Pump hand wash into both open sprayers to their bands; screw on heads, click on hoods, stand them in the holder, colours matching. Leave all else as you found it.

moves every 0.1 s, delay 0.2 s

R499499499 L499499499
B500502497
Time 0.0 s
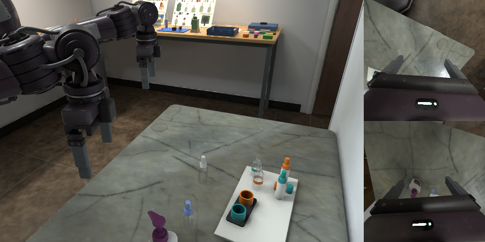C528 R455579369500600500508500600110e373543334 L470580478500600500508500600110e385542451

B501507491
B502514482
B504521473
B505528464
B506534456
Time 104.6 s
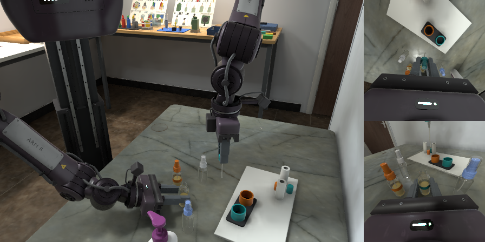C528 R500633399593526526527500404028e390552383 L518603399500600500510499401019e544506461

L461504499501482500500
L469510499501485500500
L483518499500491500500
L494524501
L499526501e496509497
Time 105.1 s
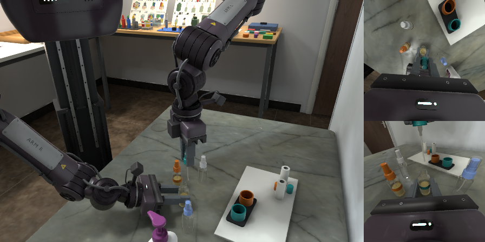C528 R500633399593526526527500404028e390552383 L498606398500600500542500409019e539513452

L500525501e495508496
L499520500e496508497
L498515501e496508498
L499508501e498504499
Le499501499
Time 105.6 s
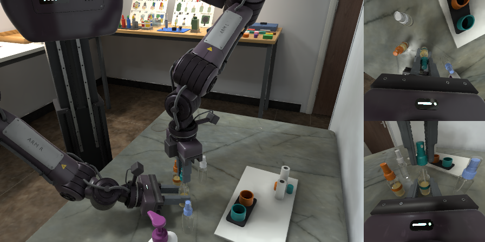C528 R500633399593526526527500404028e390552383 L498620398500600500543500410019e537518451

hold
hold
hold
hold
hold
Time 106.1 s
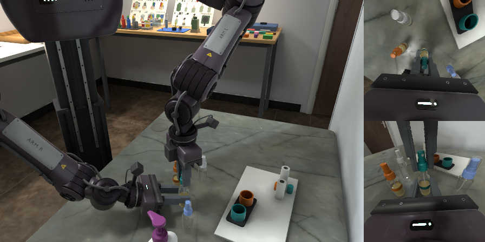C528 R500633399593526526527500404028e390552383 L498621398500600500543500410019e537518451

L499500500
L498501500
L498501501
L499501501
L499501501
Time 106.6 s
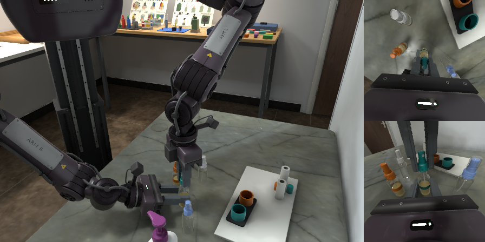C528 R500633399593526526527500404028e390552383 L498621398500600500543500410019e537518451

L498502501
L498502500
L499502500
hold
L499503500
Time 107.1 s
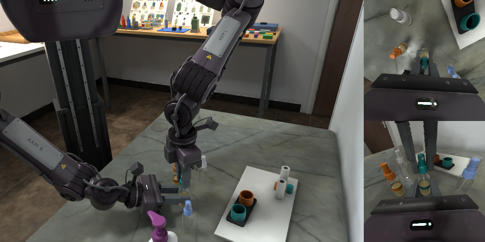C528 R500633399593526526527500404028e390552383 L498622398500600500543500410019e537519451

hold
hold
L499502500
L499500500499503500500
L500500500499519500500
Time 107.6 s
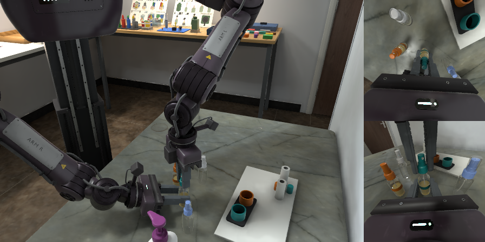C528 R500633399593526526527501404028e391552383 L498622398500600500543500410019e537519451

L500500501500536500500
L500500501500544500500e500490491
L499500501500546500500
L498500501500546500500
L498499501500546500500
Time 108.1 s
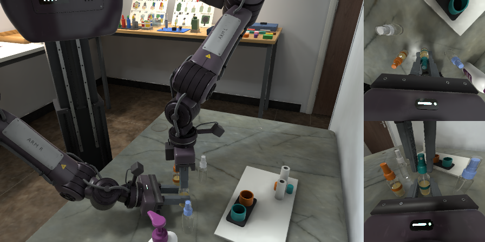C528 R500633399593526526527500404028e390552383 L498622398500600500490500400019e537515448

L497499500500545500500e499489489
L497499500499539500500
L498499499500507500500
L498499499500472500500
L499499499500457500500
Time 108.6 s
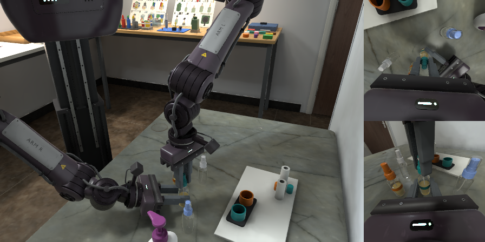C528 R500633399593526526527500404028e390552383 L497623398500600500424500435019e537511445

R500499501 L500499500499454500500
L500499500499453500500e500508507
L501499501500454500500
L500500501500454500500
L499500502500457500500
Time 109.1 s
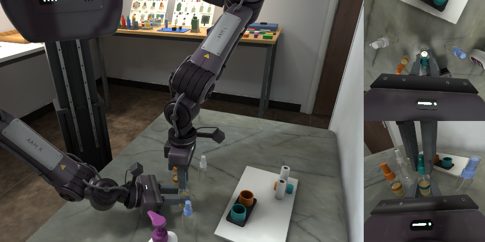C528 R500633398593526526527500404028e390552383 L498622398500600500495500400019e537516449

L499500501500474500500
L498500500
L498501500500499500500
L498502500
hold
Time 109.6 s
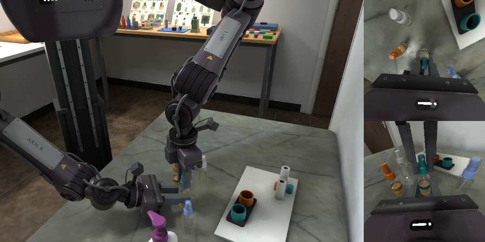C528 R500633399593526526527500404028e390552383 L498623398500600500543500410019e537519451

L499500501
L499500501
hold
hold
hold
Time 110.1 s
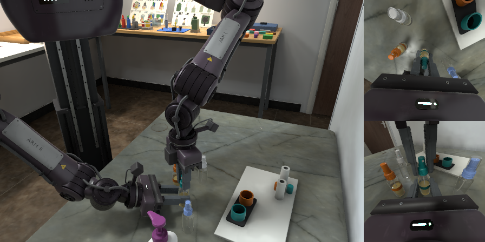C528 R500633399593526526527500404028e390552383 L498624398500600500543500410019e536519451

hold
L499500500
L499501500
L498502500500503500500
L498501500500521500500
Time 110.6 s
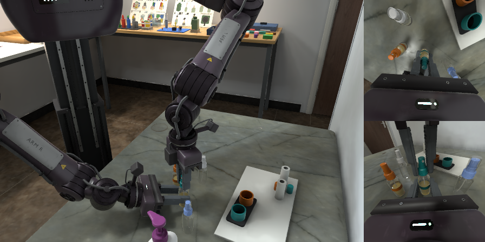C528 R500633399593526526527500404028e390552383 L498624398500600500543500410019e536520451

L499500500500540499500e500490490
L499500500500548499500
L499500500500550500500
L499500500500550500500
L499500500500549500500e499488488
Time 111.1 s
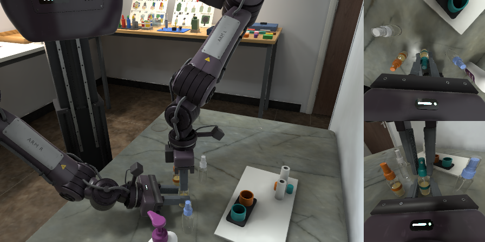C528 R500633399593526526527500404028e390552383 L498624398500600500486500401019e537515448

L499500500500549500500
L499500500499549500500
L499500500499549500500
L498500500500549499500e497487487
L498500500500549499500
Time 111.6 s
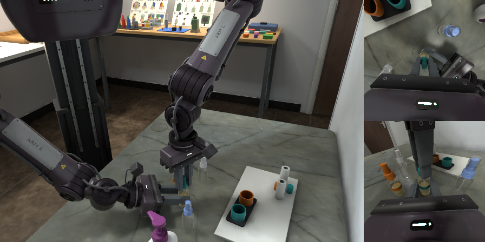C528 R500633399593526526527500404028e390552383 L498624398500600500411500454019e536509443

L499500500500549500500
L499500500500549500500e499495496
L499500500499549500500e500500500
L499500501499549500500e500500500
L499500501500550500500e500501500
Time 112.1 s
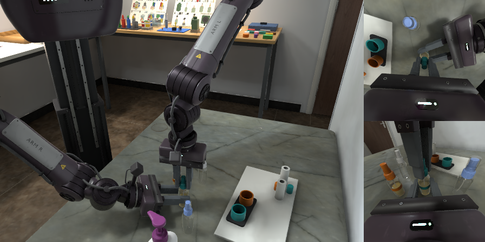C528 R500633398593526526527500404028e390552383 L498624398500600500410500544019e535505438

L499500500500549500500e499501499
L499500500500549500500e499501499
L499500500500549500500
L499499501500546500510
L499499501500529500500
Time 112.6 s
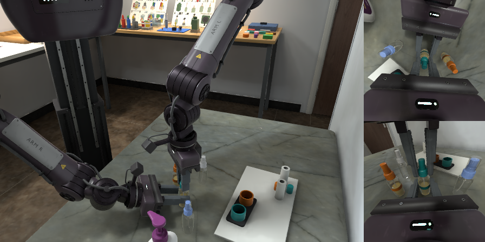C528 R500633398593526526527500404028e390552383 L498625398500600500483500599019e535504437

hold
hold
hold
hold
L499500500500496500500
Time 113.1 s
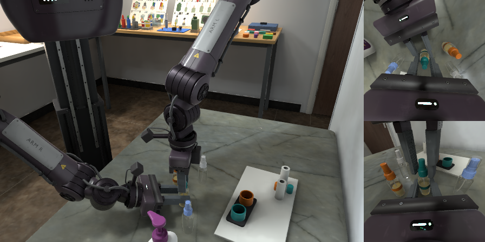C528 R500633399593526526527500404028e390552383 L498625398500600500518500598029e534502436

L499499500500478500500
L499499501500458500500
L499499501500448500500
L500499501500447500500
L499499501500447500500
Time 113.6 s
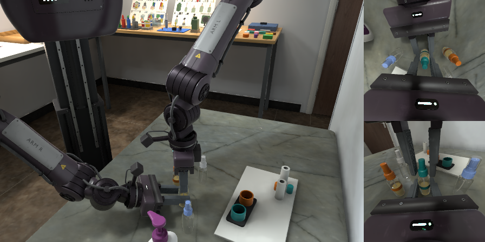C528 R500633399593526526527500404028e390552383 L497624398500600500475500597029e536506440

L499500500500447500500
L499500500500447499500
L499499501500447499500
L499499501499446500500
L499499500499447500500e499510507
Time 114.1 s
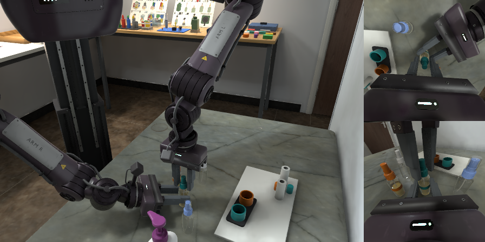C528 R500633399593526526527500404028e390552383 L498624398500600500404500529029e536514446

L499499500500447500500
L499499500500447500500
L499500501500447500500
L499500501500447500500
L498500501500447500500
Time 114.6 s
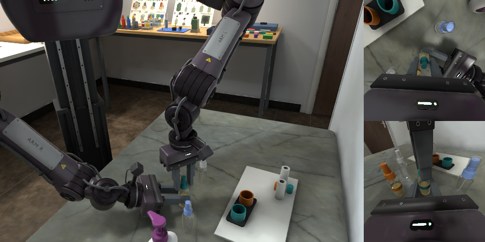C528 R500633399593526526527500404028e390552383 L498624398500600500425500434029e536520451

L498499500500447500500e497509503
L499499500500447500500
L499499500500447500500
L499500501501447500500
L499499501500446500500
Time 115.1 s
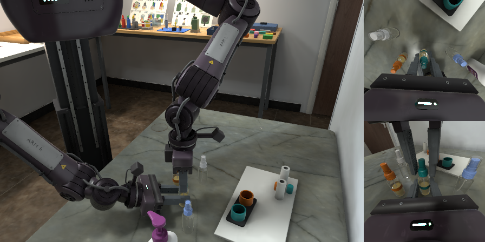C528 R500633399593526526527500404028e390552383 L498624398500600499507499400029e535524455

L498499501500447500500
L499499501500451500483
L499500500500469500500
L499500500
hold
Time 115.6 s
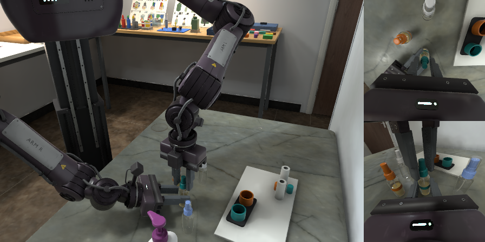C528 R500633399593526526527500404028e390552383 L498624398500600500590500457029e533531459

hold
hold
L499499500500504500500e501496495
L499499500500523500500
L499499500500542499500
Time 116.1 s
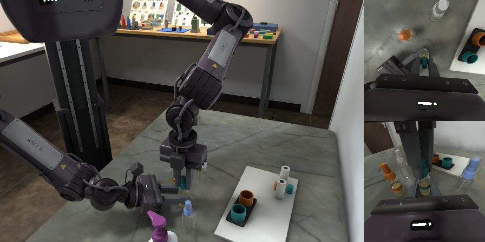C528 R500633399593526526527500404028e390552383 L498625398500600500591500459020e533530459

L499499501500551499490
L499499501500553500500
L499499500500553500500
L499499500500554499500e503488490
L499499500500553499500
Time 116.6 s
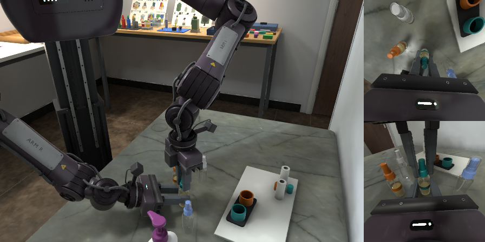C528 R500633399593526526527500404028e390552383 L498625398500600500531500405020e535526455

L499499500500553500500
L499499500499553500500
L499499500499553500500
L499499500500553500500
L498499500500553500500e501487488
